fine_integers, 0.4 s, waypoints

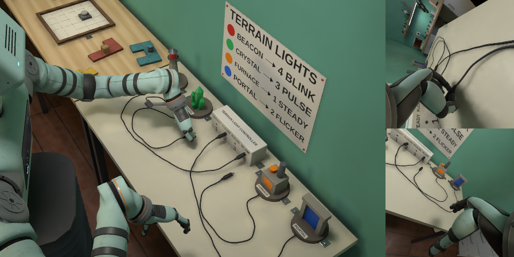R 419 -206 127, 0 0 -100, 100 0 0, 81, tips 13 -10 103, 18 89 104, 3 90 105. L 546 185 17, 26 7 -96, -27 96 0, 2, tips 15 -28 90, 15 -48 91, 6 -37 57. Base. Camera 379 -807 1110, 12 68 -72, 99 -17 0
41906,-20635,12735,22224,22200,-39,8060,1262,-1035,10330,1782,8898,10428,339,8963,10528,54617,18485,1712,-3959,28433,475,175,1474,-2803,9005,1539,-4818,9112,565,-3658,5672,0,0,0

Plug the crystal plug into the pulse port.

41950,-20689,12698,22227,22225,-4,8060,1258,-1031,10331,1784,8896,10429,337,8961,10529,58040,14841,4712,-4048,28472,473,68,1469,-3098,8878,1543,-4510,8980,566,-3760,5481,74,-68,0
